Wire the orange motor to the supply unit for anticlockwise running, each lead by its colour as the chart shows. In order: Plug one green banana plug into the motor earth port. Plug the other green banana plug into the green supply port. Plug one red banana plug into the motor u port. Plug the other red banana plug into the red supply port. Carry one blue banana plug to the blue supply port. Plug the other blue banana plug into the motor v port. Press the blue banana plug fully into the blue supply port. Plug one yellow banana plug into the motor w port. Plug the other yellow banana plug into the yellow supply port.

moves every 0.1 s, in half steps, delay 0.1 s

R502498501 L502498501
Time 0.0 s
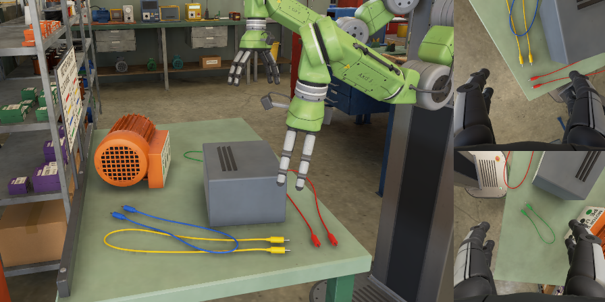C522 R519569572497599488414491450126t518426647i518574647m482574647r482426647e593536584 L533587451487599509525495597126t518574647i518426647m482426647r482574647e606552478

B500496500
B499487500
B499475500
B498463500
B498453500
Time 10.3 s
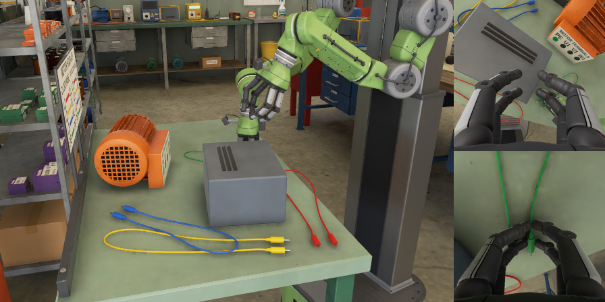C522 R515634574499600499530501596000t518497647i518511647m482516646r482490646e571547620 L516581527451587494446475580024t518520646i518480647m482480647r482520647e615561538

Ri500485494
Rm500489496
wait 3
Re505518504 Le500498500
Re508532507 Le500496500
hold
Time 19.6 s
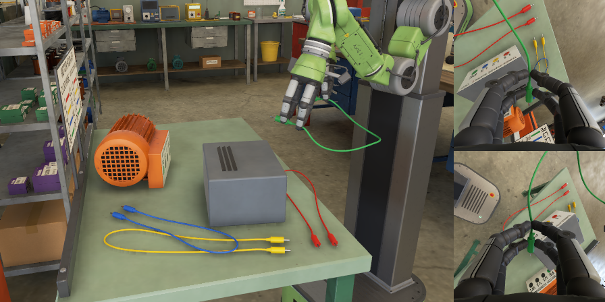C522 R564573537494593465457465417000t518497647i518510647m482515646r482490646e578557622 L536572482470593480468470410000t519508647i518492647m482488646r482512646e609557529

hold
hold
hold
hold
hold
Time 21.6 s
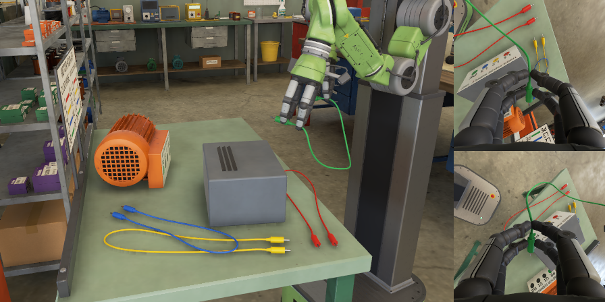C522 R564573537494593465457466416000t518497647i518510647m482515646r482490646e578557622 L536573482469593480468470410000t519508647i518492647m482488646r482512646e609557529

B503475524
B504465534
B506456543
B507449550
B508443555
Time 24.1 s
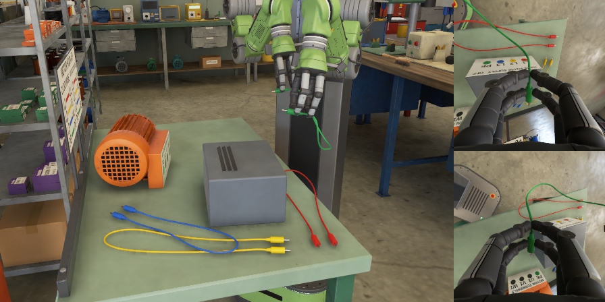C522 R544573565512594467501466406000t518497647i518510647m482515646r482490646e517557647 L546573503483593468514470406000t519508647i518492647m482488646r482512646e588557579

hold
hold
hold
hold
R498510504503500500500 L502506509501500499500
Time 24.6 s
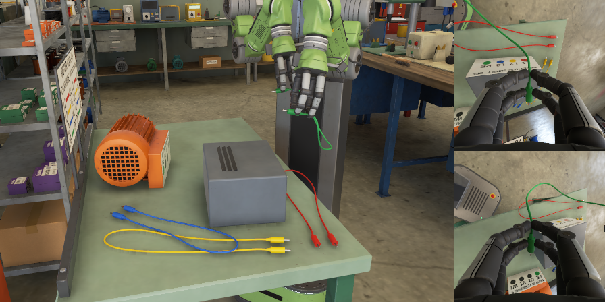C522 R544573565511594467501466406000t518497647i518510647m482515646r482490646e517557647 L546573503482593468514470406000t519508647i518492647m482488646r482512646e588557579

R494526508507500502500t501514493i500480491m500483493r500516493 L506518516503500497500t500485493i500520490m500516493r500483493
R488552514513498505500t501515492i500479490m500482493r500517492 L511538527507500496500t500484492i500522489m500518492r500482492
R482574519517498506500m500481492 L515554540512502495500
R478590520519498507500i500479489r500517492 L519570550515502492500r500482492
R473600521522498507500 L521578556516502491500
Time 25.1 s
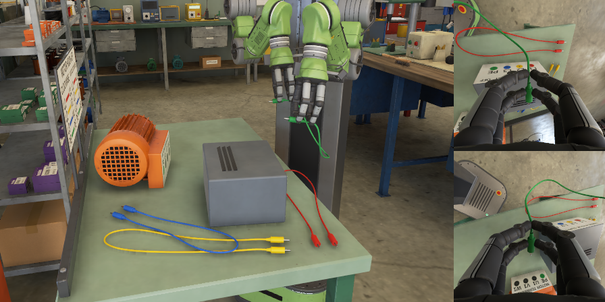C522 R541586568508597477503477403000t518498647i518509647m482515646r482491645e516559650 L549583510486596475512476404000t519508647i518492647m482488646r482512646e592560586

R465600521524498508500 L523582558518502490500
R454596515522498507500 L520584558518502490500
R436580501518498505500 L517584555518500490500
R418564490514498504500 L513586553516502491500
R405540478508500503500 L498582540515502492500
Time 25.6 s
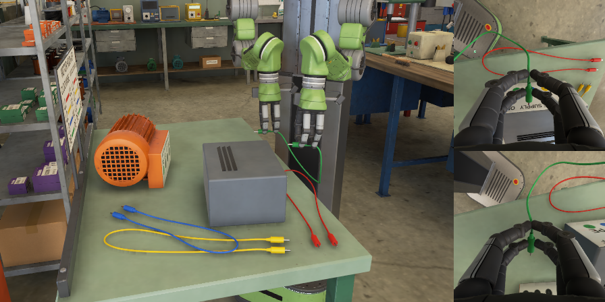C522 R530610571503600496505496400000t518498647i518509647m482515646r482491645e516560649 L554604524494599490509490401000t519508647i518492647m482488646r482512646e596562594

R397520469503500503500 L483578526513500494500
R396508465 L471564510507500496500
R393502462 L464550502504500499500
R393500462 L467528500
R396500462500498500500 L476512500500500500500
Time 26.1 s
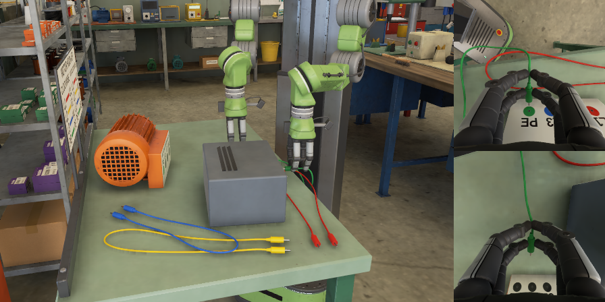C522 R500617562503600500506500400000t518498647i518509647m482515646r482491645e512559636 L548624530499600500508500400000t519508647i518492647m482488646r482512646e594563591

R396500462 L487504501
R400502458
R415512448
R434520439
R456524437
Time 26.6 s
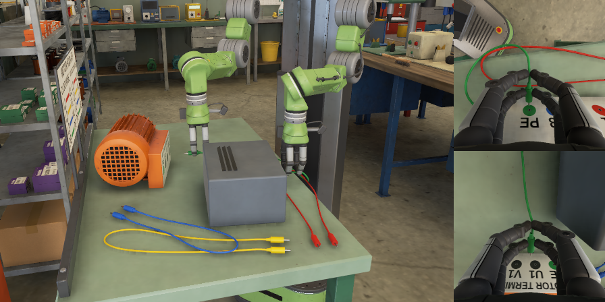C522 R476619551504600501507501400000t518498647i518509647m482515646r482491645e503555621 L545625530499600500508500400000t519508647i518492647m482488646r482512646e593563591

R477524442
R488518454
R492508470
R496502487
R500498497
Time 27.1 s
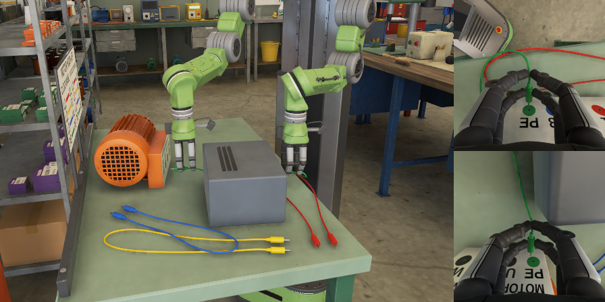C522 R468625537503600501507501400000t518498647i518509647m482515646r482491645e496548606 L545625530499600500508500400000t519508647i518492647m482488646r482512646e593563591

hold
hold
hold
hold
R503498503 L501498504
R501496504
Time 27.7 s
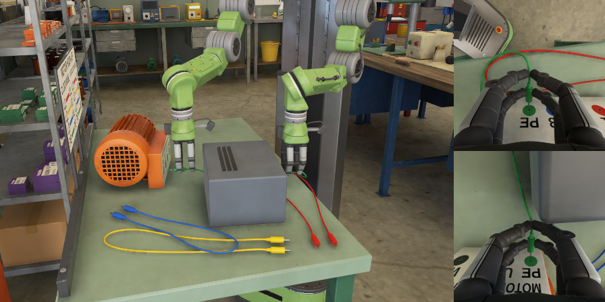C522 R468625536503600500507500400000t518498647i518509647m482515646r482491645e496547606 L545625530499600500508500400000t519508647i518492647m482488646r482512646e594563591

R501496504
L500498503
hold
hold
hold
R494500500 L499498499
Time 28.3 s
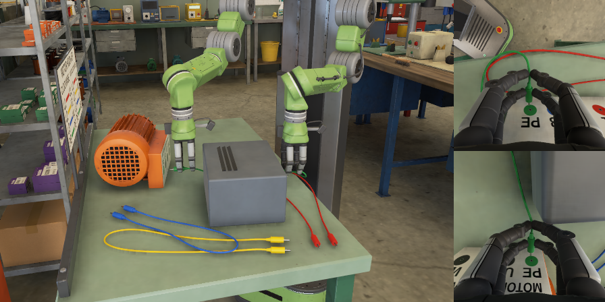C522 R468624537503600500507500400000t518498647i518509647m482515646r482491645e496548606 L545625530499600500508500400000t519508647i518492647m482488646r482512646e594563591

R490502498 L494498497
R487500498 L492498497
R487498501 L490498498
R489498502 L490498501
R490500504 L489498502
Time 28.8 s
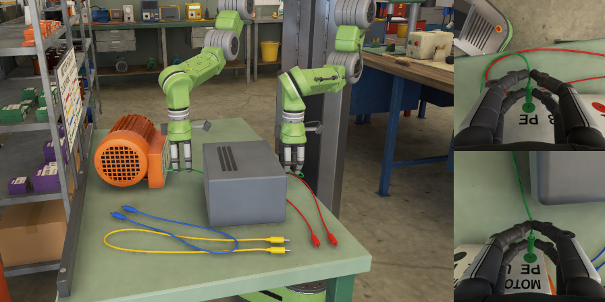C522 R465625536503600500507500400000t518498647i518510647m482515646r482491645e495546605 L543625529499600500508500400000t519508647i518492647m482488646r482512646e592563590

R489498502 L487498501
R490498501 L489498499
R493498501
hold
hold
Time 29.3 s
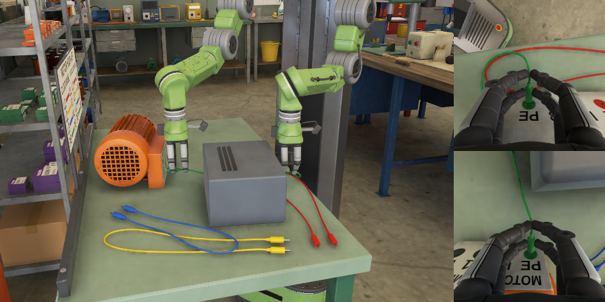C522 R463625536503600500507500400000t518498647i518509647m482515646r482491645e493545604 L541625529499600500508500400000t519508647i518492647m482488646r482512646e591562588

R493498501t500518490i500474486m500477489r500522489 L493498501t500481490i500526485m500522489r500478489
R489498502t500526482i500463475m500465479r500533478 L487498501t500473483i500538474m500534479r500466479
R483498502t500530479i500458470m500461475r500538474 L483496499t500469480i500542469m500539474r500462474
R480498502i500458469m500460474r500538473 L483496499i500542468
R477498502 L482496500t500469480m500538474r500462474
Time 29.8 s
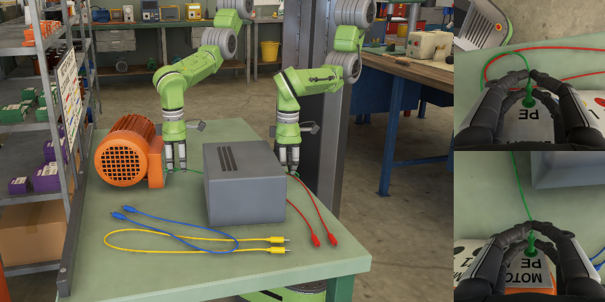C522 R461625536503600501507500400000t518499646i518509647m482514646r482492645e492544603 L540625529500600500509500400000t519507647i518492647m482489645r482511645e590562587

R474498502 L480496499
R477496499 L480494499
hold
R489496499 L486496499
R497498500 L492496500
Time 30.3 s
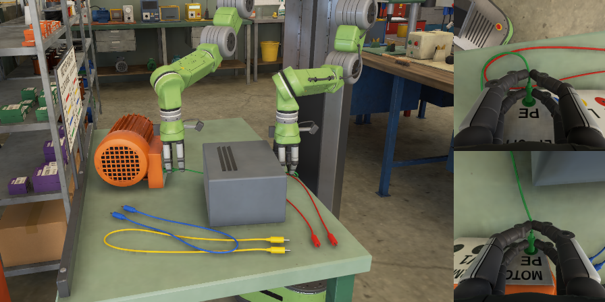C522 R460625536503600501507500400000t518499646i518509647m482514646r482492645e491543602 L539625529500600500509500400000t519507647i518492647m482489645r482511645e589562587

R501498501 L494498500
R504498502 L496498501
hold
Lm500538474
R501498501
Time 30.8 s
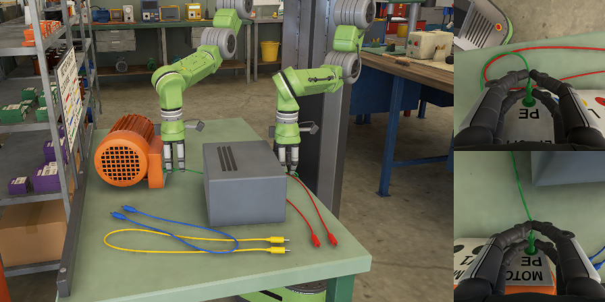C522 R461625536503600500507500400000t518499646i518509647m482514646r482492645e492544603 L540625529500600500508500400000t519507647i518492647m482489645r482511645e590562587

hold
Lt500470480
Lt500479487i500532479m500529483r500471483
Lt500498496i500508493m500509495r500491495
Lt500511500i500490499m500493501r500507501
Lt500513500i500487500m500491501r500509501
Lt500514501i500485501m500490501r500510501
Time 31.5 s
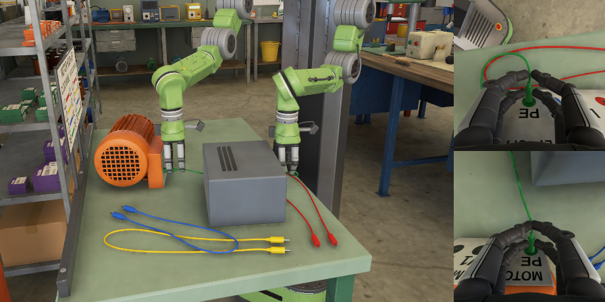C522 R461625536502600500507500400000t518499646i518509647m482514646r482492645e492544603 L539625529499600500508500400006t519512646i518490645m482486645r482514646e590562588

Lt500506501i500492501m500494501r500506501
Lt500501500i500498500m500498500r500502500
L507500502
L524500505500498500500t500499500m500501500r500499500
L539500508501494499500
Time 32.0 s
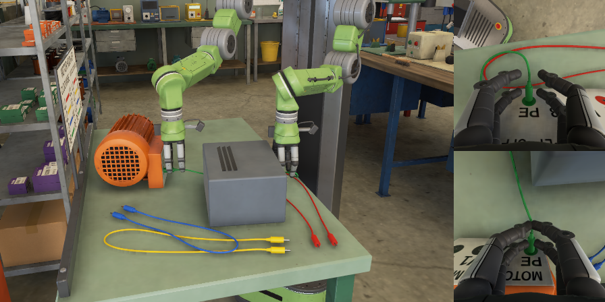C522 R461625536503600500507500400000t518499646i518509647m482514646r482492645e492545603 L539625529499600500508500400025t519521646i518479646m482479646r482521646e590562587

L529500506
hold
hold
Lt500497500i500501500m500502500r500497500
Lt500495500i500504500m500504500r500495500
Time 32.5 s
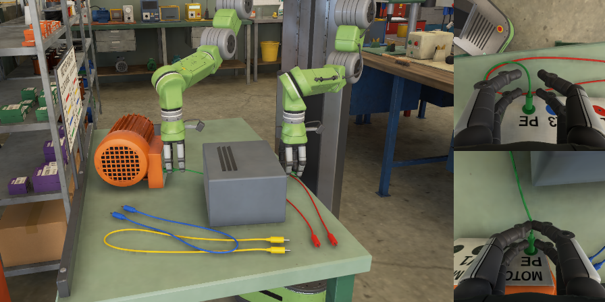C522 R461625536503600500507500400000t518499646i518509647m482514646r482492645e492545603 L544625530500600500511500401025t519520647i518480646m482480646r482520647e593563590

Lt500495500m500504500
Lt500495500m500504500r500495500
Lt500495500i500504500m500504500r500495500
Lt500495500m500504500r500495500
Lt500495500i500504500m500504500r500495500
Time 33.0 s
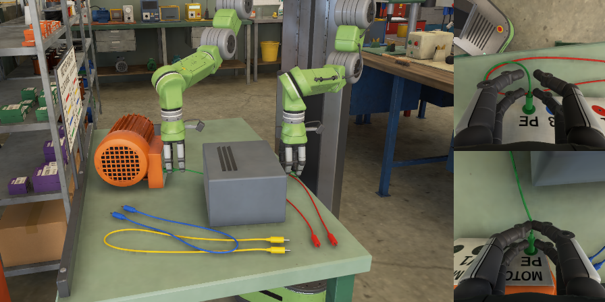C522 R461625536503600500507500400000t518499646i518509647m482514646r482492645e492545603 L544625530500600500511500401011t519512647i518485646m482486646r482512647e593563590

Lt500495500i500504500m500505500r500495500
Lt500495500m500505500r500495500
Lt500495500i500504501m500505500r500499500
L501498501t500495500i500504501m500500499
L499496501t500495500i500504500m500500499
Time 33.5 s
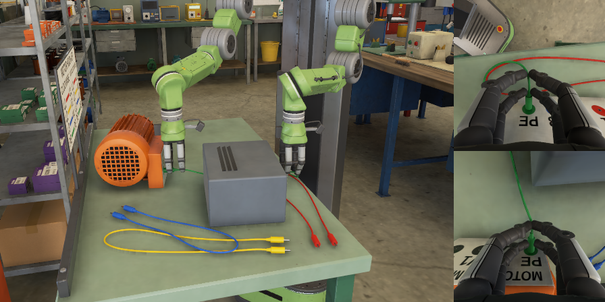C522 R461625536503600500507500400000t518499646i518509647m482514646r482492645e492545603 L544625530500600500511500401000t519504647i518490647m482490647r482510647e593563590

L493496501t500496500i500506500
L489496499i500507499
L489496499
L490496501i500509498m500499500
L489496499t499494497i500509496m500505498r500493497
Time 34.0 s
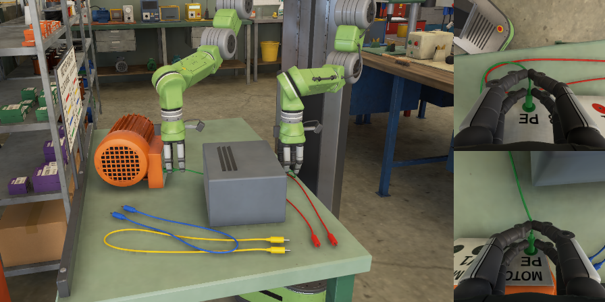C522 R461625536502600500507500400000t518499646i518509647m482514646r482492645e492545603 L543625530500600500511500401000t519503648i518492648m482489646r482511647e592562589

L489496499t499487494i500518491m500514494r500483493
L489494499t499481490i500526485m500523489r500475487
Lt499480489i500528484m500524488r500473486
Li500528483
L487492501
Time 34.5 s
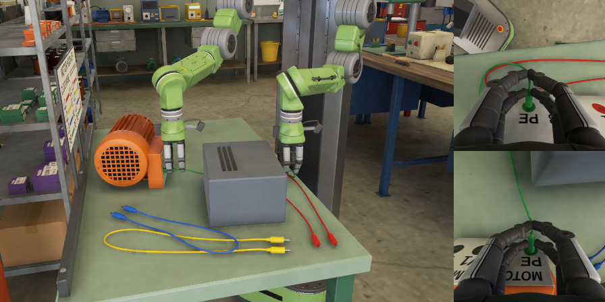C522 R461625536502600500507500400000t518499646i518509647m482514646r482492645e492544603 L543625529501600501511501401000t519502647i518492648m482491646r482509647e591562589

L489492499
L492496500
L497498500
L501500501
L506502503
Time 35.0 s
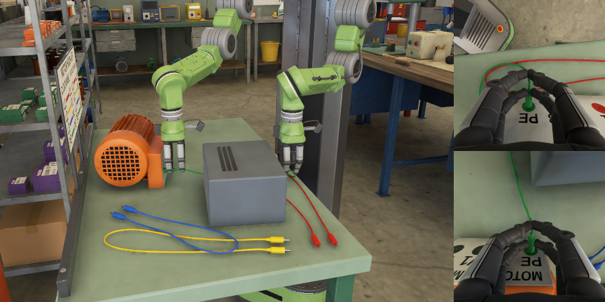C522 R461625536503600500506500400000t518499646i518509647m482514646r482492645e492544603 L543625529500600501511500401000t519502647i518492648m482491646r482508647e592562589

hold
Lt500483491i500525486m500519491r500479489
Lt500488494i500518491m500512495r500486493
Lt500490495i500515493m500510496r500488495
Lt499488494i500518491m500512495r500486493
L501498501t499490495i500516493m500510496r500488495
L497496500t499489494i500517492m500511495r500486494
L493496501t500490495i500516493m500510496r500488495
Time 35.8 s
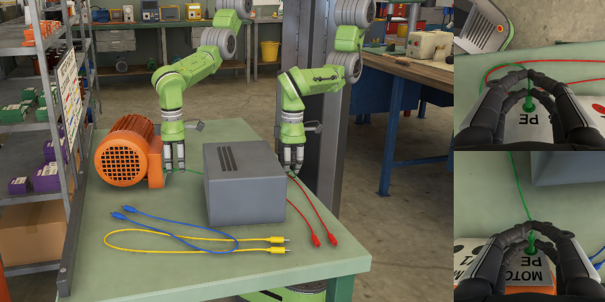C522 R461625536503600500507500400000t518499646i518509647m482514646r482492645e492545603 L543625530500600500511500401000t519502647i518492648m482490646r482509647e592562589

L489496499
L486496499t500488494i500518491m500513495r500485493
L486494499t499486493i500521489m500515493r500483491
L483494499t499485492i500523488m500517492r500480490
Lt499483491i500525486m500520490r500478488
